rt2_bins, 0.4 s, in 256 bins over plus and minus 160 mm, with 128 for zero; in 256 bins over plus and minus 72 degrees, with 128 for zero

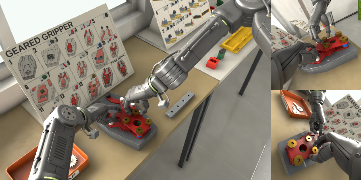R 487 -93 77, -2 -2 -100, 91 41 -3, 25, tips 12 20 104, 20 58 105, 5 58 105, -8 34 55, -18 32 50. L 539 -17 52, -21 -27 -94, -21 95 -22, 0, tips 28 -65 79, 25 -95 101, 5 -34 54, -8 -31 49, -19 -31 46. Base. Camera 199 316 701, 40 -56 -72, -80 -59 1

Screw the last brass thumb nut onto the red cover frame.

0 128 128 129 128 128 190 174 128 128 128 128 128 128 128 128 128 128 128 128 128 128 128 128 128 128 128 128 128 255 128 128 128 128 129 129 128 128 128 128 128 128 128 128 128 128 128 128
